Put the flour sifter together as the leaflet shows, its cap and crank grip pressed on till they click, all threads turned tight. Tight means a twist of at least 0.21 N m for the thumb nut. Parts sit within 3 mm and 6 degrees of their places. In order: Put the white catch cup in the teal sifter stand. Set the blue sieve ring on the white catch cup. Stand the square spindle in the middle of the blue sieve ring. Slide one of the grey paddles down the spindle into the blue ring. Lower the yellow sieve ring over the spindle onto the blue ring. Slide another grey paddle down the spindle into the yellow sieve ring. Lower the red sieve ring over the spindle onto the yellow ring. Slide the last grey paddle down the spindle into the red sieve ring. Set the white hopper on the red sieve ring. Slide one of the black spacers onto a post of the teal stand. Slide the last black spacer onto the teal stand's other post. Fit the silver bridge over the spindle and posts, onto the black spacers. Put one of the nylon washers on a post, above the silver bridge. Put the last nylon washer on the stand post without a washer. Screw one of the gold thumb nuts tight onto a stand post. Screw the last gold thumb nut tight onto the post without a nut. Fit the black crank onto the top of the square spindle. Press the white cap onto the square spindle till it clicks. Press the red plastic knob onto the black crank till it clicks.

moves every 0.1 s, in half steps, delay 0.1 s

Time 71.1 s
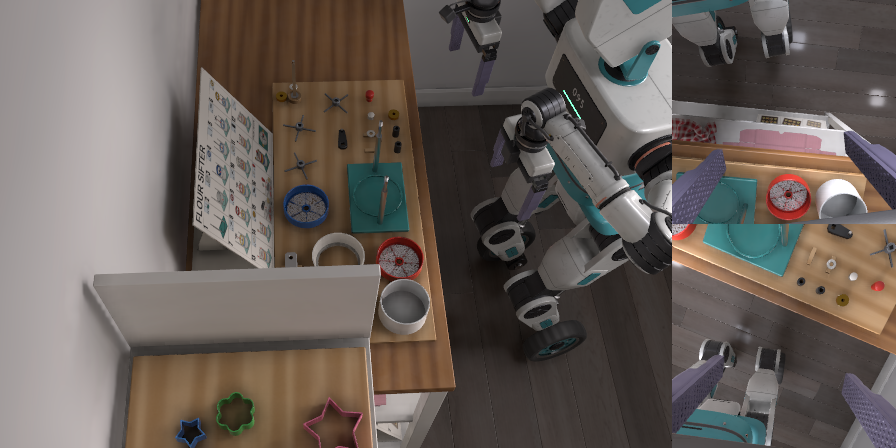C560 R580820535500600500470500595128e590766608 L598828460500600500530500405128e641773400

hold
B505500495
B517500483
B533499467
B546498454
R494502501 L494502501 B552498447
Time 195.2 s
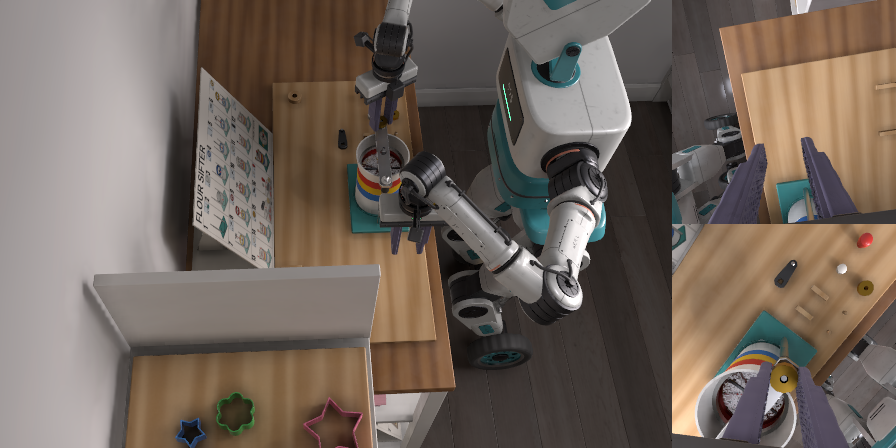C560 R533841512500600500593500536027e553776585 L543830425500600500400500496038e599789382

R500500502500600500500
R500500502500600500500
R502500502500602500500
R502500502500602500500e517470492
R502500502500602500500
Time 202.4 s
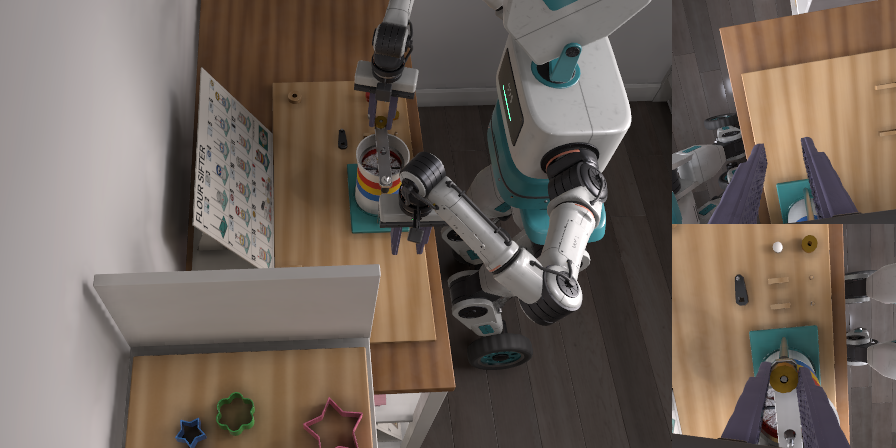C560 R533841512500600500596500473028e555773585 L543830425500600500400500496038e599789382

R502500500500602500500e517470490
R502500500500602500500
R502500502500602500500
R502500500500602498500
R502500500500602498500e521470486
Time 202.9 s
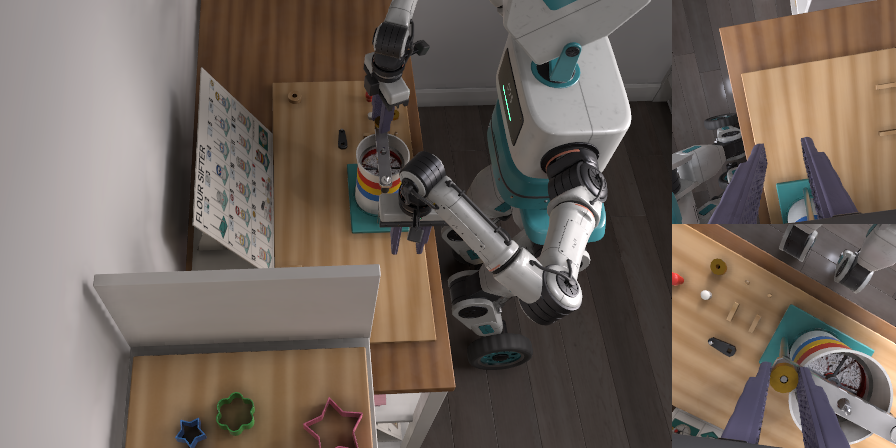C560 R533841512499600500531500405028e559766583 L543830425500600500400500496038e599789382

R502500500500604500500
R502500500500604500500
R502500500500598500500
R500500500500562500500
R500500502500522500500
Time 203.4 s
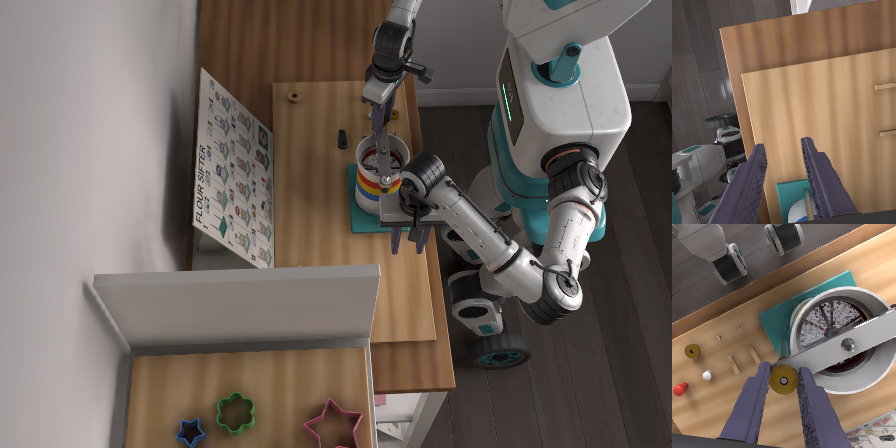C560 R533841512500600500437500423029e565758579 L543830425500600500400500496038e599789382

hold
hold
R498500502502524500500
R498500502502548500500
R500500500500556500500
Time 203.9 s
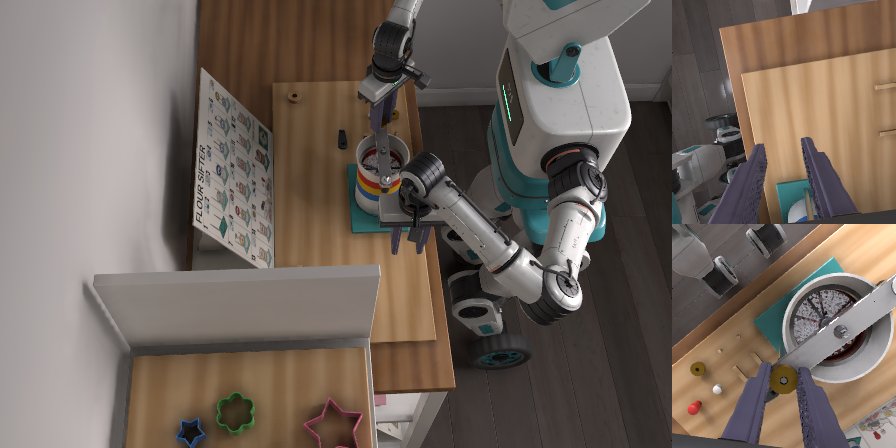C560 R533841512500600500424500435028e567756577 L543830425500600500400500496038e599789382

R502500500500556500500
R500500500500538500500
hold
hold
R500500502500544500500
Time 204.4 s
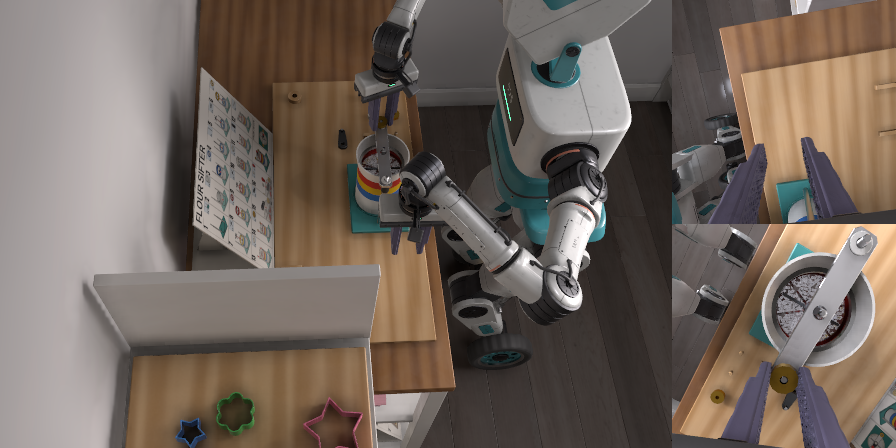C560 R533841512500600500409500459028e568755576 L543830425500600500400500496038e599789382

R500500502500576500500
R502500500500556500500
R500500500500522500500
hold
hold
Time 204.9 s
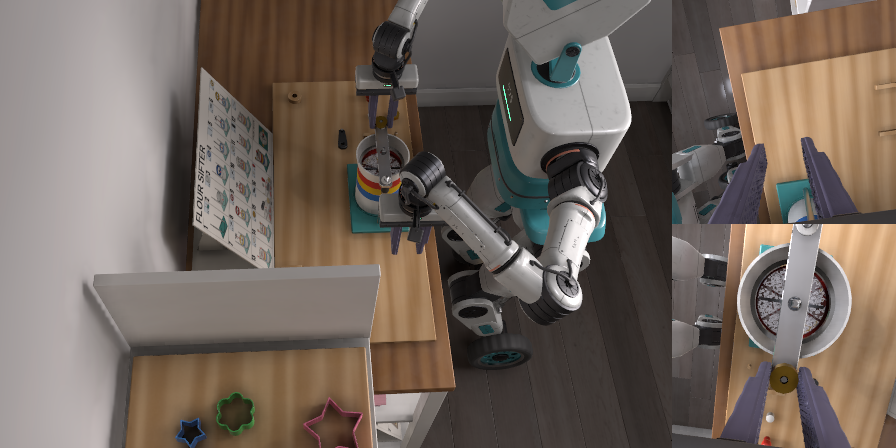C560 R533841512500600500400500495029e571752574 L543830425500600500400500496038e599789382

R500500500500502500510
hold
hold
hold
R500500500500476500500
R500500500500434500500e487512511
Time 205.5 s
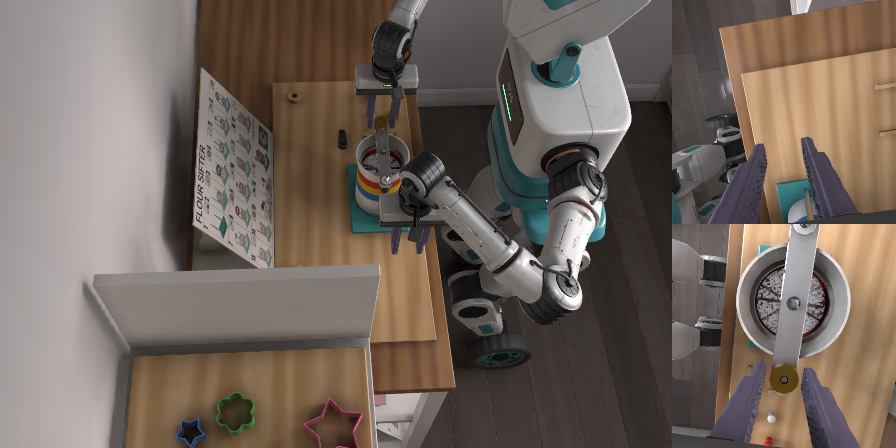C560 R533841512500600500400500496039e571752574 L543830425500600500400500496038e599789382

R500500500500406500500
R500500500500400500500
R500500500500398500500
R500500500500398500500
R500500500500398500500
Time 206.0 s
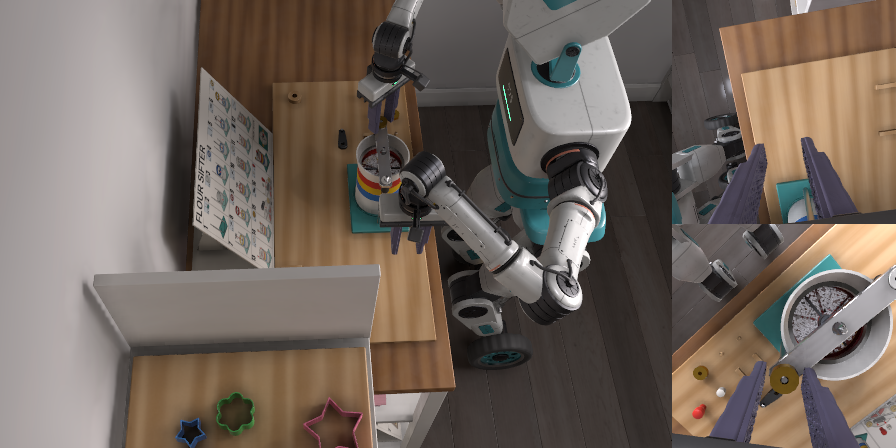C560 R533841512500600500443500418039e564759580 L543830425500600500400500496038e599789382

R500500500500398500500
R500500500500398500500
R500500500500398500500e485522509
R500500500500398500461
R500500500500398500500
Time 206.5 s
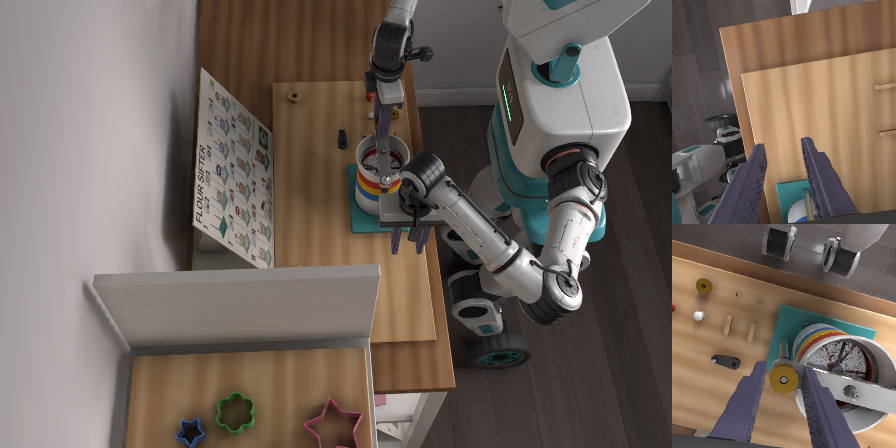C560 R533841512500600500527500404039e559766582 L543830425500600500400500496038e599789382

R500502500500422500500
R500502500500464500500
hold
R500500500500498500500
hold
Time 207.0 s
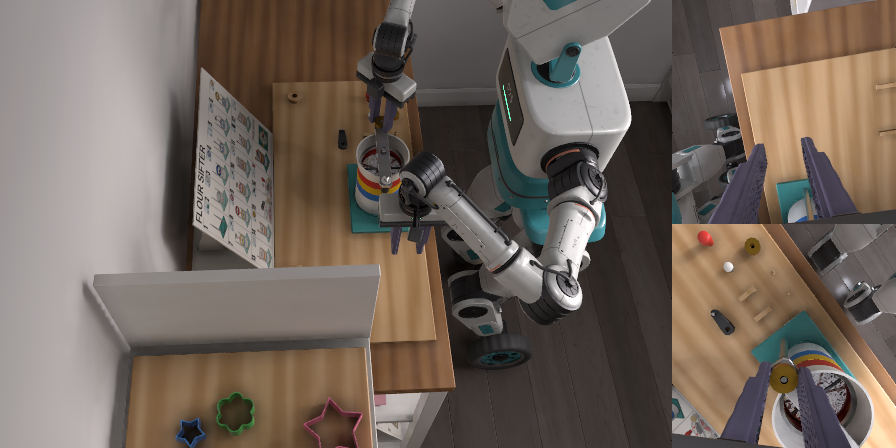C560 R533841512500600500573500432029e557770584 L543830425500600500400500496038e599789382

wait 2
R500500500500522500500
R500500500500546500500
R500500500500558500500
R500500500500554500500
R500500500500534500500e510486495
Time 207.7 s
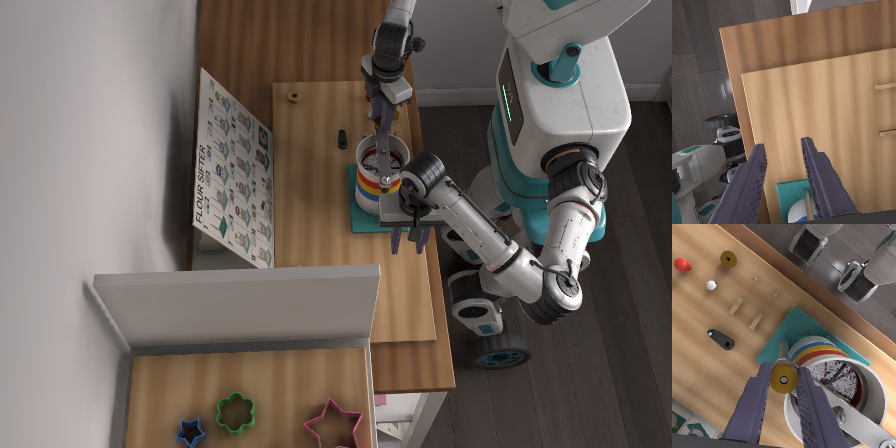C560 R533841512500600500549500413028e558768583 L543830425500600500400500496038e599789382

R500500500500516500500
hold
hold
R500500500500504500512
hold
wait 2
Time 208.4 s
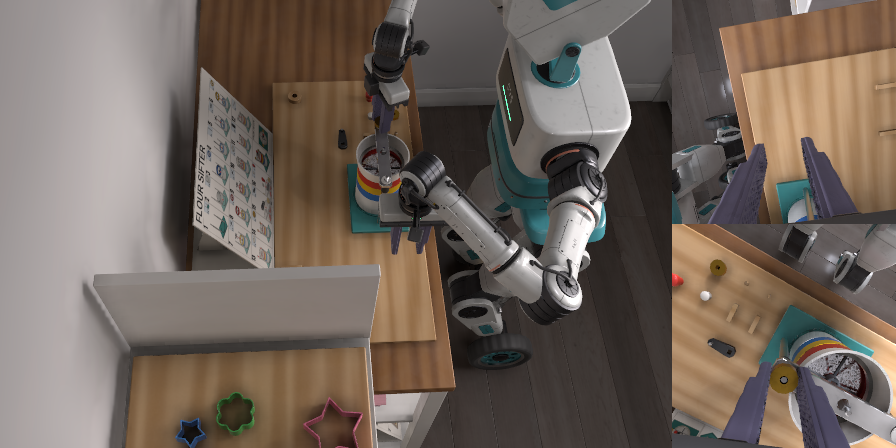C560 R533841512500600500540500408028e559767583 L543830425500600500400500496038e599789382

hold
hold
R500492500
R500478500
R502462502500502500510
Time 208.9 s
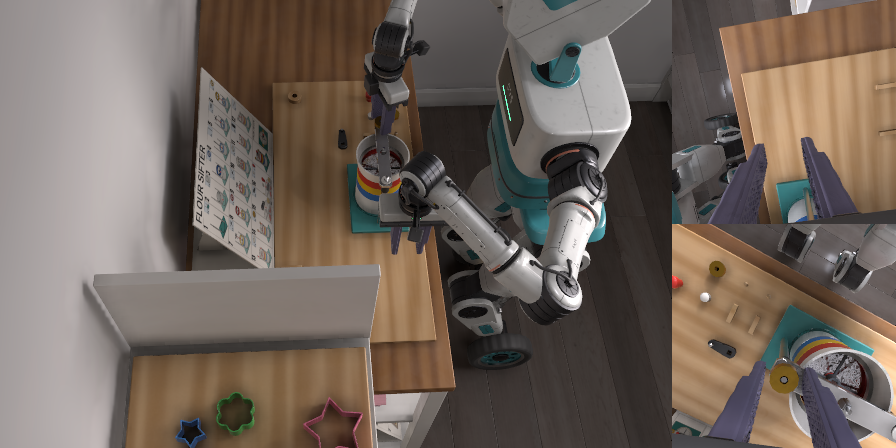C560 R533841512500600500539500408040e559766583 L543830425500600500400500496038e599789382

R502448504500504500500
R504456516500506500500
R509482533500510500500
R515512555500512500500
R521532572500512500500
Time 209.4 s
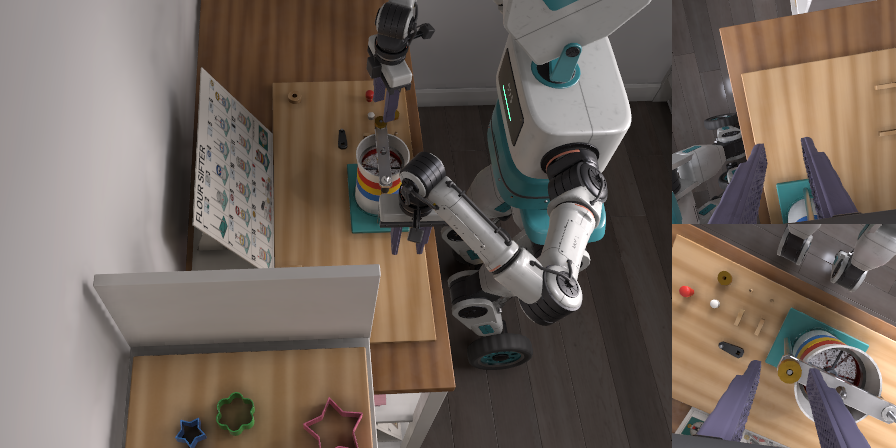C560 R534831516500600500534500406050e562763586 L543830425500600500400500496038e599789382

R524542584502512500500
R524546586502514498500e528514580
R524550586500514498500
R524556584500516500500
R523564576502516500500
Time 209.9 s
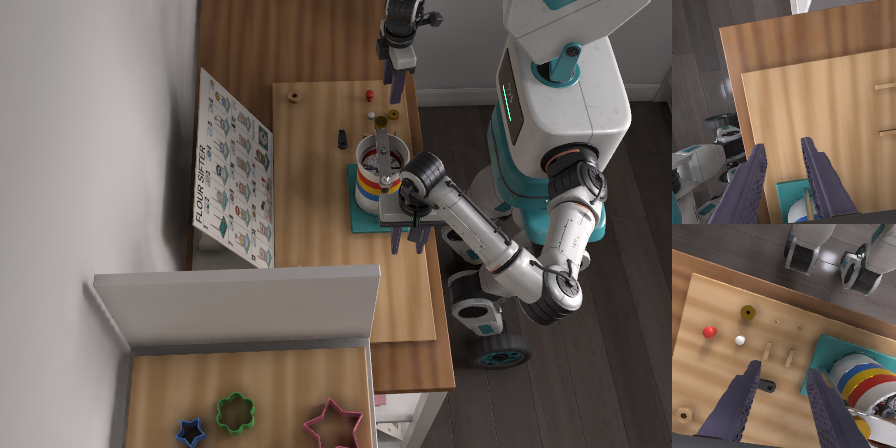C560 R541842538500600499522500402050e569767608 L543830425500600500400500496038e599789382

R520574566502516500500
R515584555500516500500
R512592543500516498500e505536530
R509594529502514500500e491534513
R504590516502514500500e479548510
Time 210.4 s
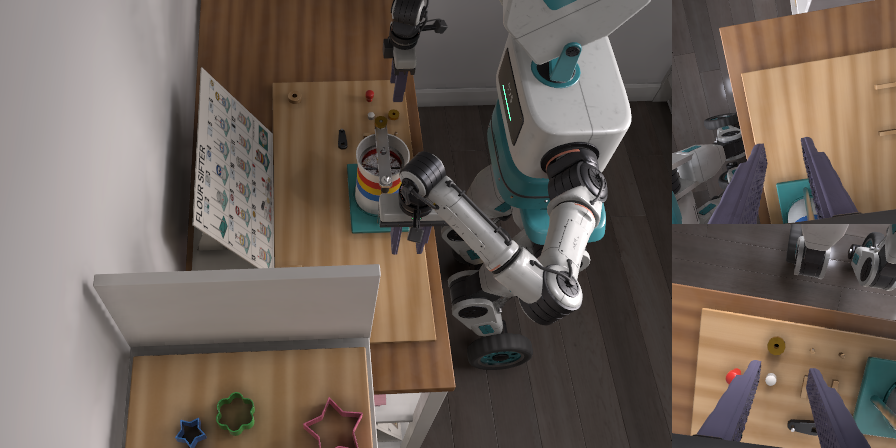C560 R546864556500600499506499400050e574778623 L543830425500600500400500496038e599789382

R501576506500512500500e478546504
R500554502500508500500e484534502
R502530500e490524503
R500512500500502502500
hold
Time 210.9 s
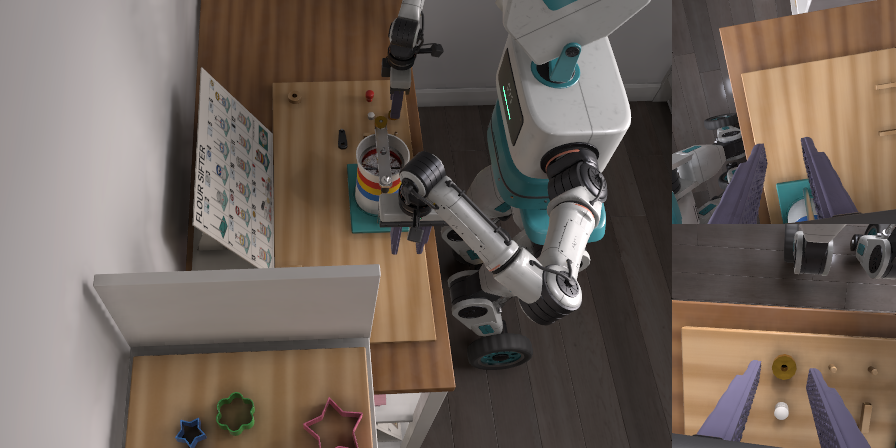C560 R546882558501600500497500400050e569788624 L543830425500600500400500496038e599789382

hold
hold
hold
R500516498
R500532498
R500536500e488526497
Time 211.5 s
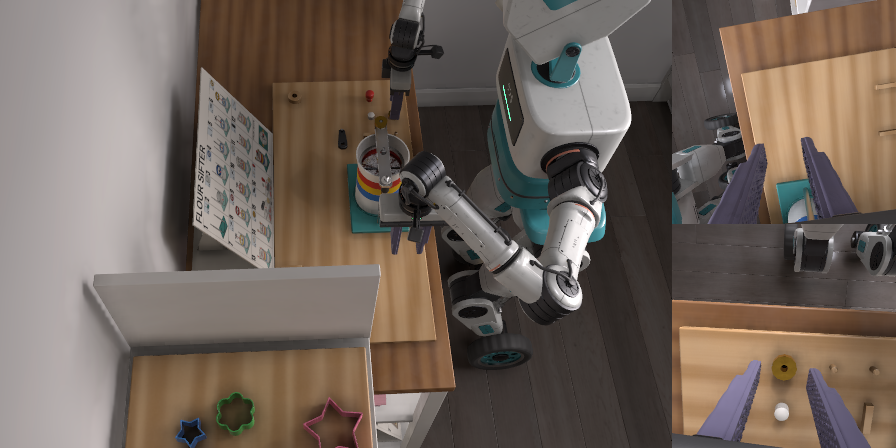C560 R546885557500600500497500400050e568790624 L543830425500600500400500496038e599789382

R502530500500500500460e492534505
R500518500500500500460
R500508500500500500460
hold
R500502502500500500467
